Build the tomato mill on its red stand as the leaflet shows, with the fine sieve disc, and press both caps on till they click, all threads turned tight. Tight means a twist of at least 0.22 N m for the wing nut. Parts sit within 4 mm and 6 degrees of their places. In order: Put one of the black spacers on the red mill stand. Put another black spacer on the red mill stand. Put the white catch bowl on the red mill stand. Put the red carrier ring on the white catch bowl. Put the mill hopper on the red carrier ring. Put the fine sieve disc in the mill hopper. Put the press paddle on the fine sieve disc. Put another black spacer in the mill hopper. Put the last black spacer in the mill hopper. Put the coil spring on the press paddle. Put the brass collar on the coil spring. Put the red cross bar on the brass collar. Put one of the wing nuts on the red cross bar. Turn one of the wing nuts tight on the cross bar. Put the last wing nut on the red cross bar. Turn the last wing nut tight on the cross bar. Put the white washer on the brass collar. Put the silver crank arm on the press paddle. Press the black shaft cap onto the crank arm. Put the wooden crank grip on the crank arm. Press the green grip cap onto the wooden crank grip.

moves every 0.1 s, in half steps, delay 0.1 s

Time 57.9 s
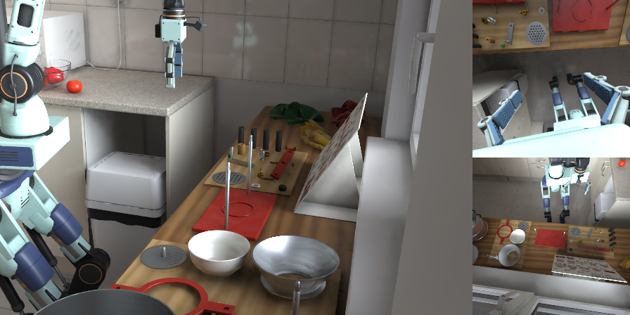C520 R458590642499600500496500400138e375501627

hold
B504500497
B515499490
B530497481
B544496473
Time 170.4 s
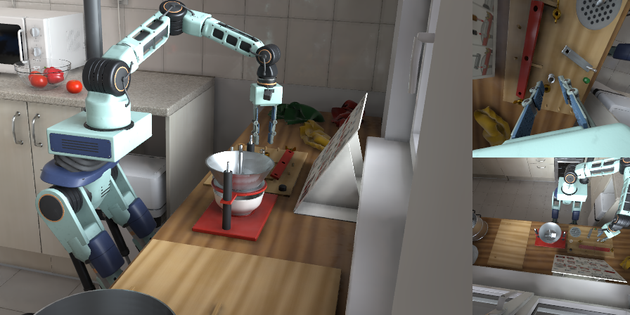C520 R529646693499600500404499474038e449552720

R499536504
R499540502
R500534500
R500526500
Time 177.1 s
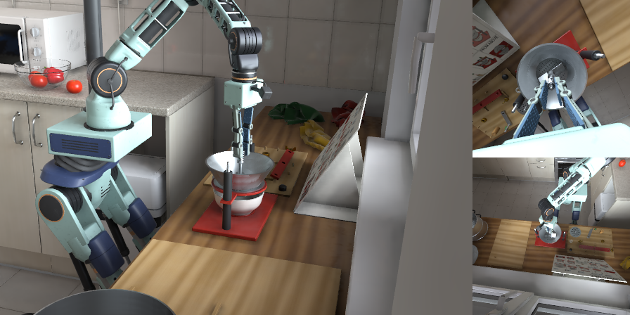C520 R508623590500600500443500418019e469523663

R500522500
R500516500
R500510500
hold
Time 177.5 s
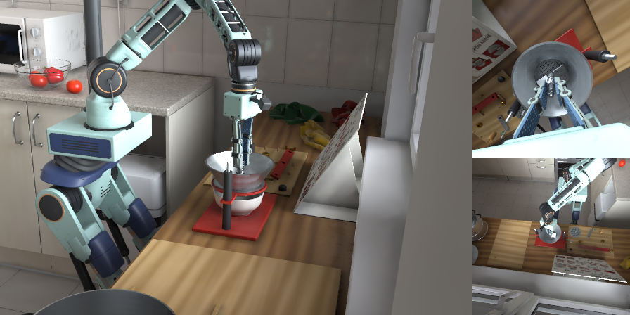C520 R508629590500600500443500418019e472525662

hold
R500500500
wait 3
R500500500500500500517
R500502500
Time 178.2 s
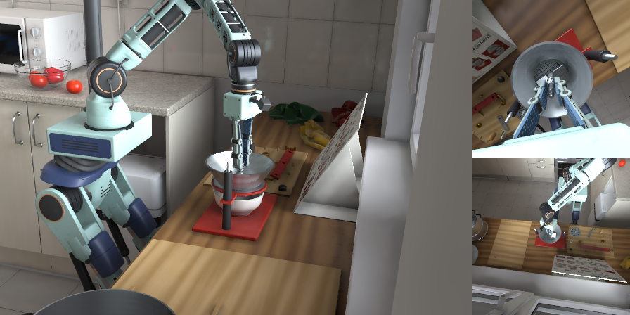C520 R508629590500600500443500418019e472525662

hold
hold
hold
hold
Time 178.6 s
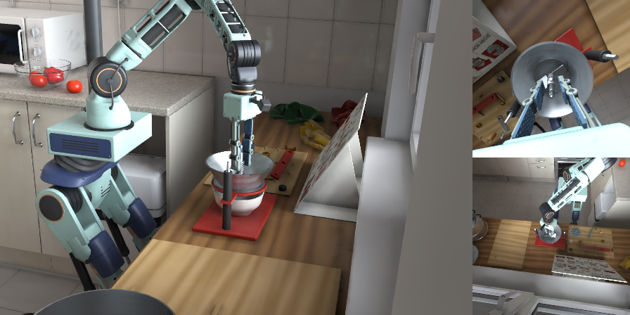C520 R508629590500600500443500418036e472525662

R500488500
R500462500
R500436500
R498420501e474478505
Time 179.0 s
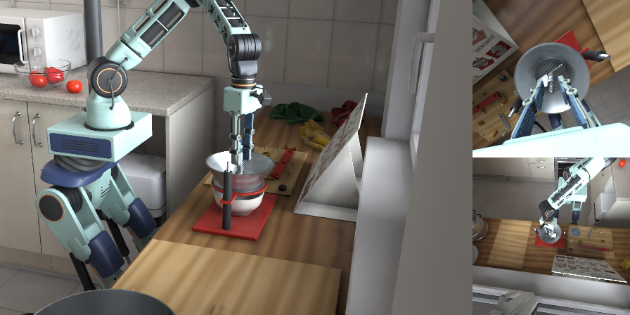C520 R508623590501600500443500418036e470524663

R503418512e472478511
R509438541501496502500e467480525
R515462575501492502500e466484542
R522480602502490501500e461490556
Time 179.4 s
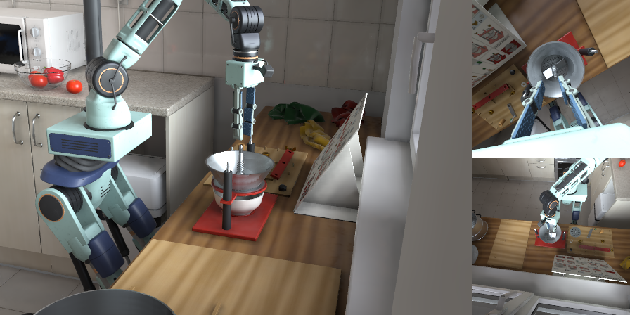C520 R510608595500600500445500417036e463519666

R524492616500490500500e460494560
R524502616500490500500e464498559
R525510620502490499500e469502554
R524520618502490501500e474510550
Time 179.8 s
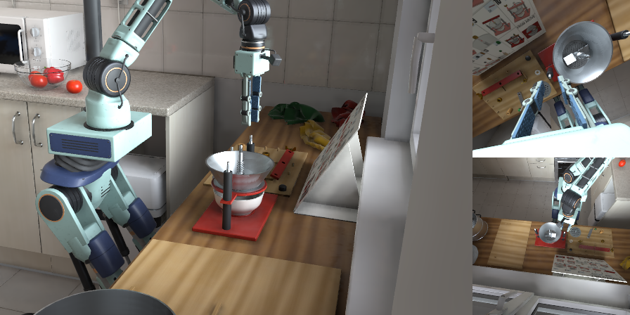C520 R515607620501600500452500413036e454517679

R524530614502490501500e482514548
R522542610502490499500e487518547
R521552606502490499500e491522544
R521556604500490500500e497528542
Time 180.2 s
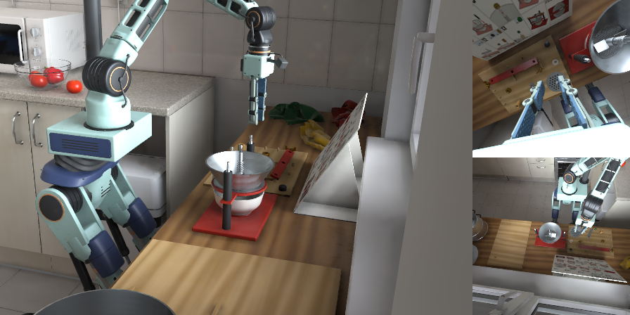C520 R520614645500600500458500409036e450520690

R521556604502490499500e498530542
R521558606502492499500
R521558604502492499500
R521558606502490499500
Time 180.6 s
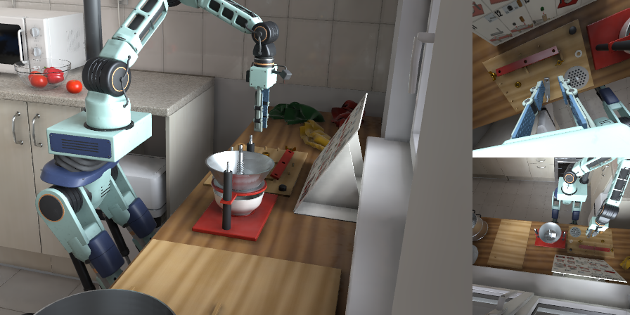C520 R525627668499600500465500407036e449527700

R521556604502490499500e504544540
R522556602502490499500e505548542
R521554598501492498500e507544533
R517550589501492498500e505540528
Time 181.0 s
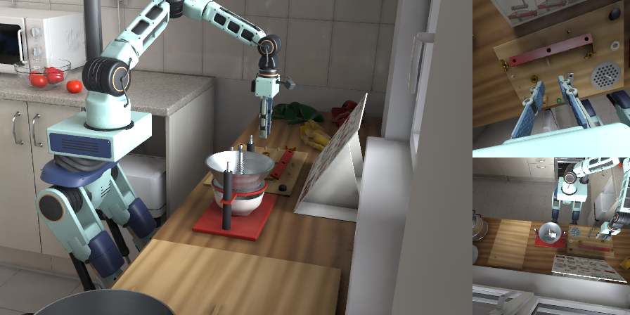C520 R530640691499600500472500404036e450537709

R512542569502494499500
R508532539502496499500
R506522515
R503512505
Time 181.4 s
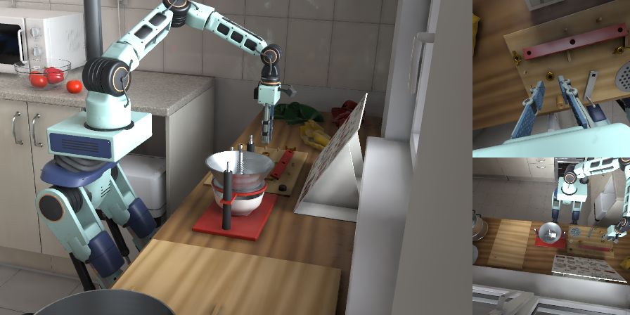C520 R532648703499600500475500403036e452545714

R501506502
hold
R500500500
hold
hold
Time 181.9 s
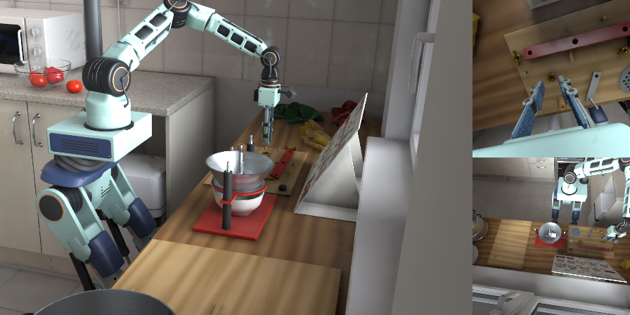C520 R532650704500600501475500403036e452545714

R500518500500500500505
R499536498
R499544498
R498540501499500498500e505522511
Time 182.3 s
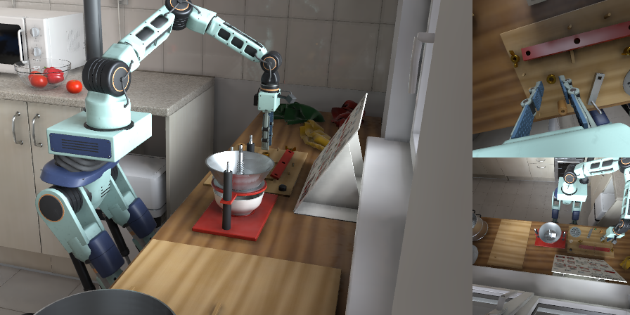C520 R532655704499600501475500403041e454547714

R500528500
R500518500
R499510498
R498506501
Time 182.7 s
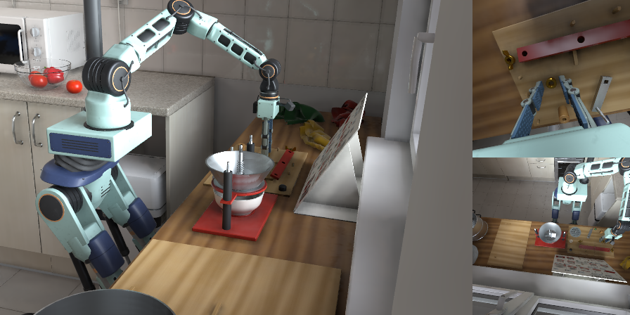C520 R532660703500600500475500403041e455551716

hold
hold
hold
R500500500500500500478
hold
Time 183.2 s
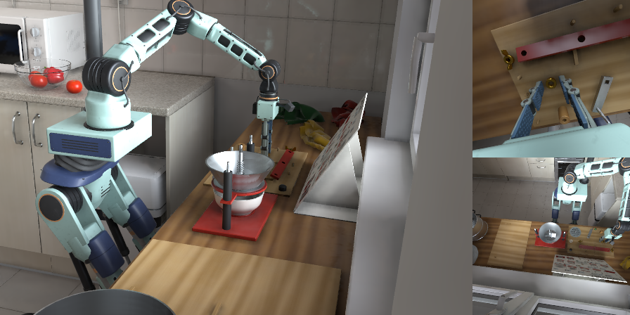C520 R532661704500600500475500403041e455551716

hold
hold
hold
hold
R500500500500500500493
R500500500500500500504
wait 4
R500472492
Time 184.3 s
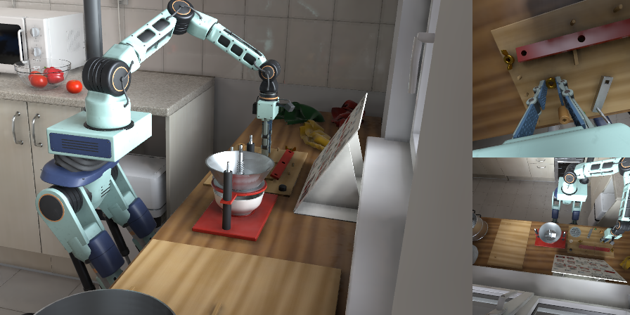C520 R532661704500600500475500403023e455551716

R497446480
R491432451e487456481
R486434421e489452474
R482436406e493448465
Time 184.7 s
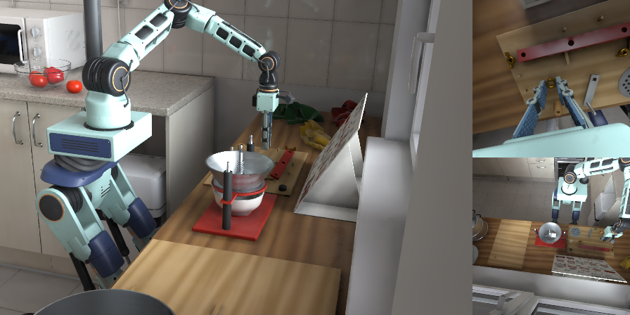C520 R531651698501600500475501403023e452544713

R480436400e494450462
R481438402
R481436402
R481436402
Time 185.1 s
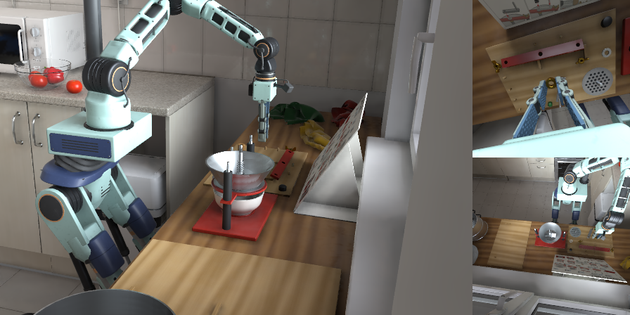C520 R527637677501600501476501403023e451533705

R481438402e498464461
R481438404e499470463
R481438404
R481438404
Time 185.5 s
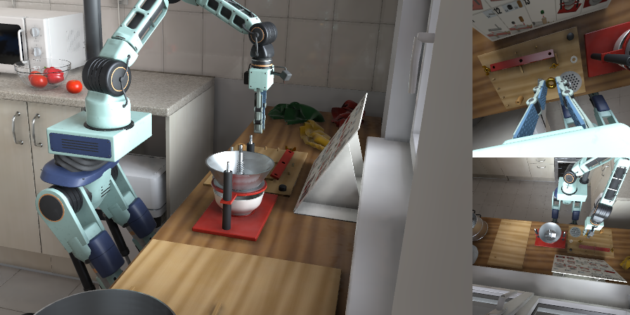C520 R522623656501600501476501403023e450523695

R481440402
R481444397496502501500e507480457
R481450395e512486458
R479458396e516488452
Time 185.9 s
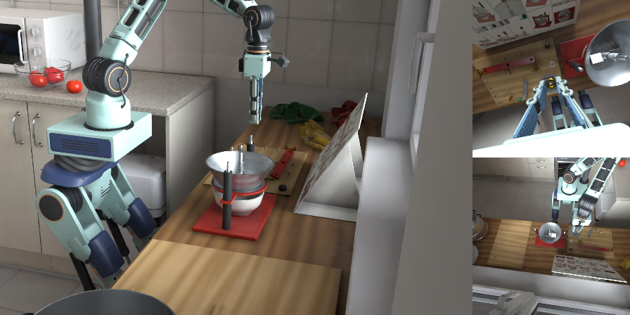C520 R518610634500600500475501403023e450517684

R478464390e520490449
R477470388500500500500e525494444
R478474390e527498443
R481478402
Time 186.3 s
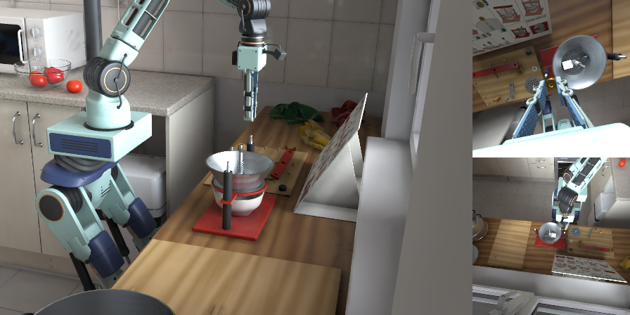C520 R513602610500600501475501403023e454514672

R483482420
R488494445
R494506469
R499508488
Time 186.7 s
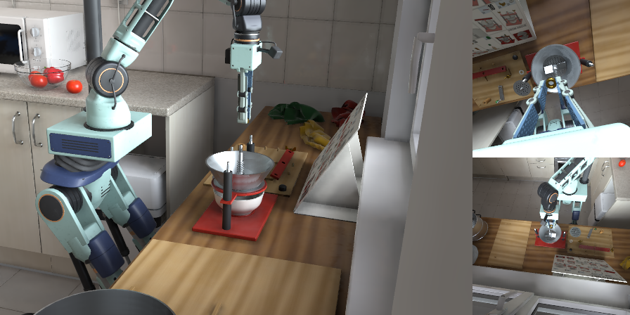C520 R509598593500600501475501403023e458514662

hold
hold
hold
hold
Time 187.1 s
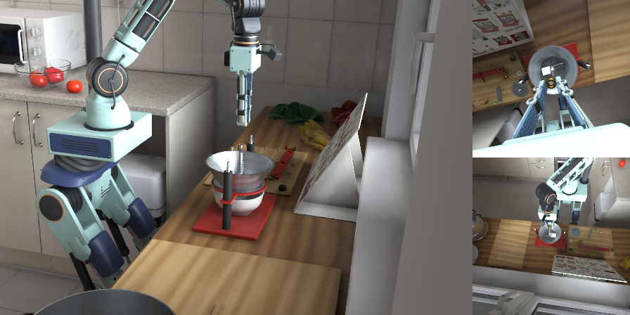C520 R509599591500600500475500403023e459515662

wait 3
R497518497
R497538495
R497546495e519514501
R497542495
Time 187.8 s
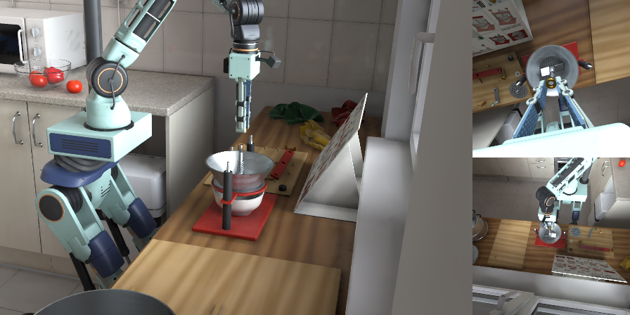C520 R508605590500600501475501403023e460515661

R497534497
R498530499
R500522500
R500518500
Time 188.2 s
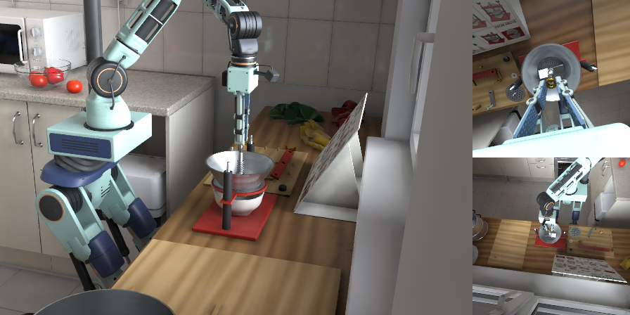C520 R508612590500600500475500403023e463517661

R499516498
R500516500
R501518502
R500518500
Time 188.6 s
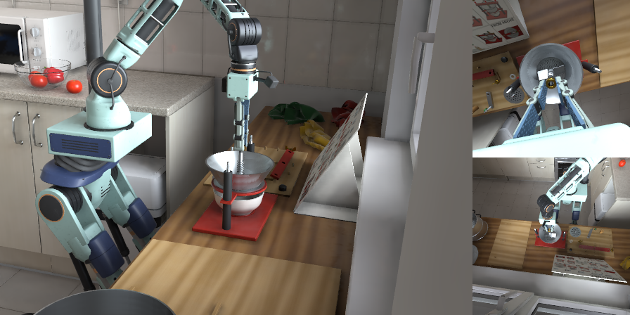C520 R508616590500600500475500403023e464518661

R500518500
R500518500
R500518500
R500518500
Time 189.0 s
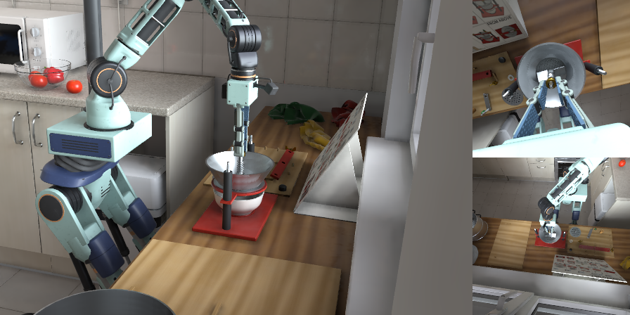C520 R508620590500600500475500403023e465519660

R500516500
R500514500e511510503
R500510500e509508504
hold
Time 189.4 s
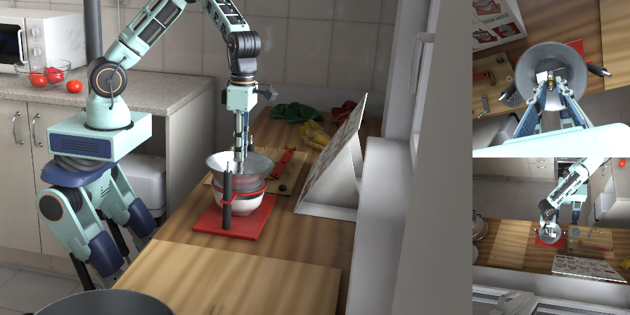C520 R508624590500600500475500403024e467521661

hold
R500500500
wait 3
R500500500500500500517
R500502500
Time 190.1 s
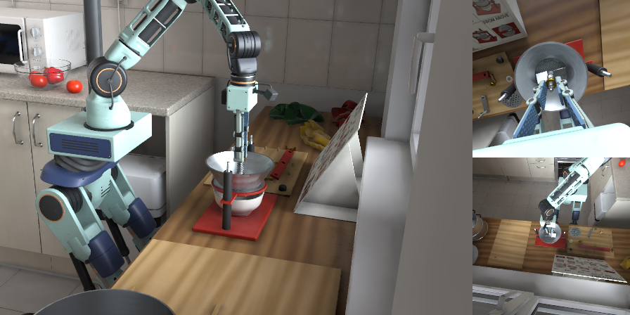C520 R508624590500600500475500403023e467521661

hold
hold
hold
R500480500
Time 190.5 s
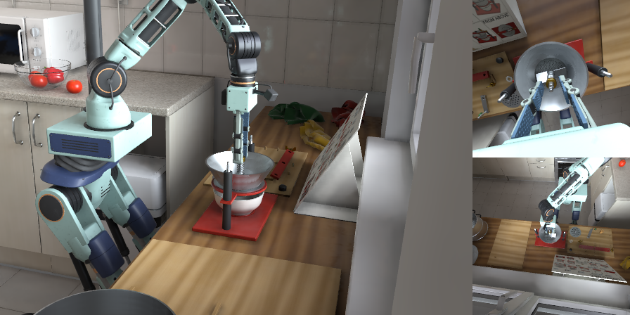C520 R508624590500600500475500403041e467521661

R500456500
R498440501
R501436502e479484506
R512448530501484502500e477486516
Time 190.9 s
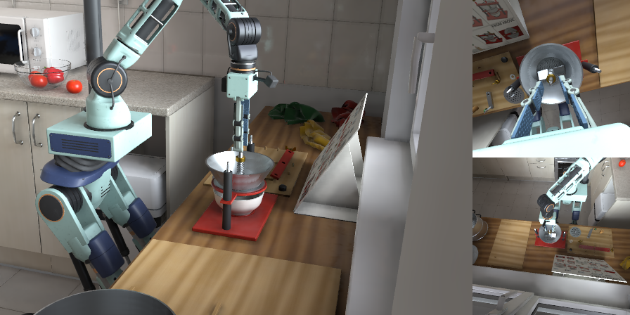C520 R508614590501600500475500403041e464518661

R530464567501466502500e470484527
R542480597500452500500e465484534
R547490608500444500500e468488535
R546504612501440502500e477494531
